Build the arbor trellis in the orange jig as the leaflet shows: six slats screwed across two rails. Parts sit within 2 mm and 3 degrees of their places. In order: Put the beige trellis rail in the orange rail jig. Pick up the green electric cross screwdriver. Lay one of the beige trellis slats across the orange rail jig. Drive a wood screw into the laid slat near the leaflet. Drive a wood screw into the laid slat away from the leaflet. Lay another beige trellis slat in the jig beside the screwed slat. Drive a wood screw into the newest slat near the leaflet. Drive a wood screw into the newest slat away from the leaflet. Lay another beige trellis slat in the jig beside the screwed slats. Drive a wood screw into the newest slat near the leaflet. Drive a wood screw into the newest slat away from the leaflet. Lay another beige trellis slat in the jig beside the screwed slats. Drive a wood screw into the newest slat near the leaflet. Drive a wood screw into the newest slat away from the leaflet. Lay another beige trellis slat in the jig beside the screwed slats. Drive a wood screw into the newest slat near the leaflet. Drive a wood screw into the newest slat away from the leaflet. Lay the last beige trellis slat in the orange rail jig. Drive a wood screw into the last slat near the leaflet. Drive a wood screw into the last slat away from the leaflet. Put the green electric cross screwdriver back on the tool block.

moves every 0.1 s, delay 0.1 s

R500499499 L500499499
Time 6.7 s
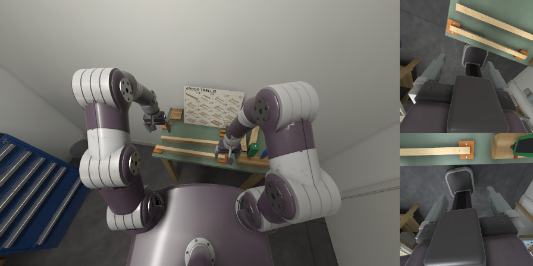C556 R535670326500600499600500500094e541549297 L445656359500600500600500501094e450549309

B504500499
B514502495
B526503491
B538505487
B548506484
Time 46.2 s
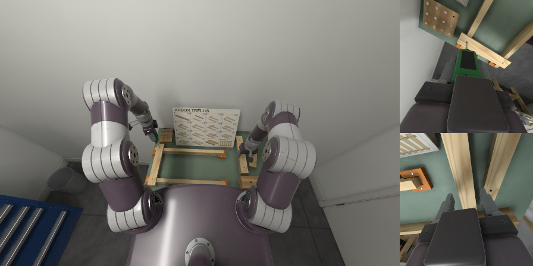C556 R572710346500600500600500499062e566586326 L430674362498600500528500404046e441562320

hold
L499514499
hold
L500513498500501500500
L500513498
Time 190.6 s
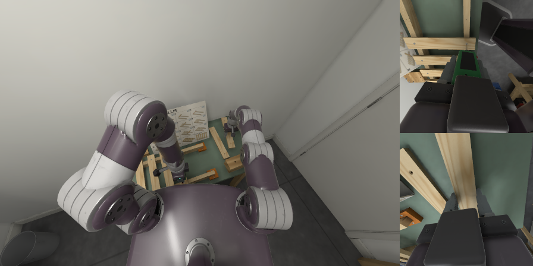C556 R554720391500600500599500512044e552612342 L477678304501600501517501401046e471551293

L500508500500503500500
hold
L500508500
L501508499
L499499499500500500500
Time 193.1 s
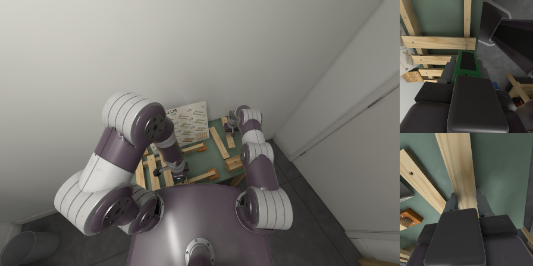C556 R554720391500600500599500512044e552612341 L477678304501600500519500402046e471551291

hold
hold
R497489493500499500500 L499489500
R494478484501498500500 L495481502
R489471471501497500500 L484483508
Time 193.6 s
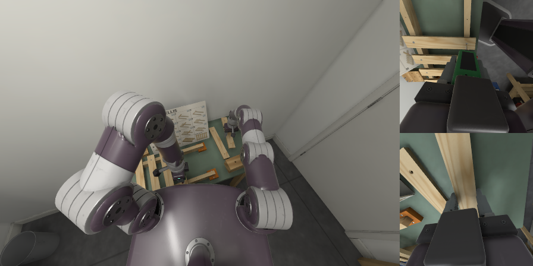C556 R554718389500600500599500512044e552609341 L477676304501600500519500402046e470550291

R484471461500496500500 L474491515
R478475456499495500500 L465496522500500501500
R475480454498496500500 L458499527
R472485454498496500500 L455500527
R470488455498495500500 L455500526
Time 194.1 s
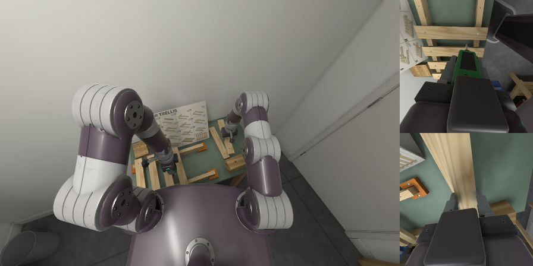C556 R545705371500600502598499519044e546585338 L463672314501600500519500402046e459547294

R467492456499495501500 L455500525500499501500
R464496457499496501500 L454499525
R461500459499496500500 L454499525
R459502462499496500500 L455498525
R457505466499496501500 L455498526
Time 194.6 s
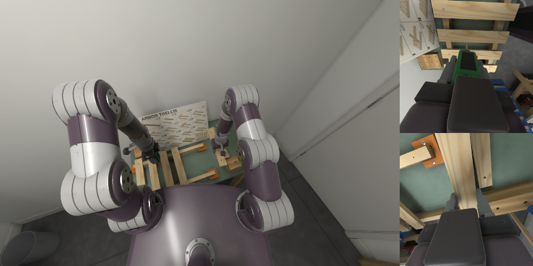C556 R528702348501600501596499527044e531576331 L438673327501600499520499402046e445551301

R456508467499496501500 L455497526
R455510470500496500500 L457497526
R454510474500496500500 L456497526
R455511478 L456498527
R460511482 L457498527
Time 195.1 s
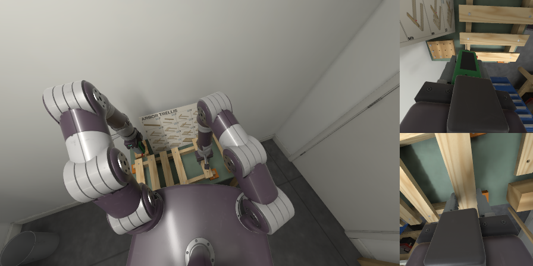C556 R505706332500600500594500534044e510579323 L414673341501600499520499402046e432556306

R471512487 L458499527
R483512492 L459500527501499501500
R492508496 L463503526
R498503498 L467505523
L477507516
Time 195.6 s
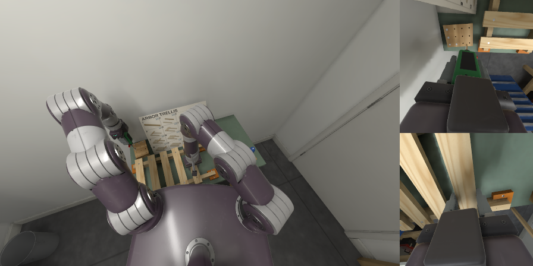C556 R492712327501600500594500534044e500585318 L392674355501600499521499402046e421567313

L486508510
L494504504
L499499501
hold
hold
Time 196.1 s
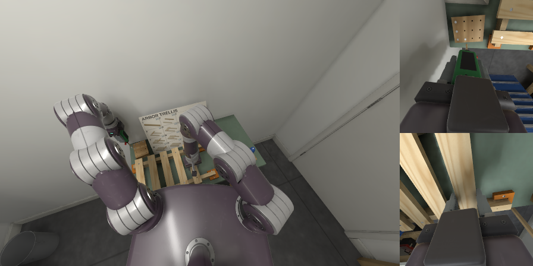C556 R492712326500600500594500534044e499585317 L384678359500600500521500402046e416575316

R501499499 L501498499
hold
R502499499
L502497499
hold
hold
